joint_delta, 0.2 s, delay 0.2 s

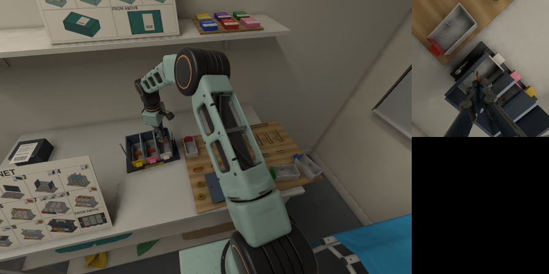R joints -8 55 21 73 -20 56 145, 604 206 113, 0 0 -100, -92 39 0, 2. Torso joints 424. Base. Head -12 47. Camera -2 118 740, 66 -14 -73, -21 -98 0

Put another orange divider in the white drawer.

R517520527503468486352498 B500500500
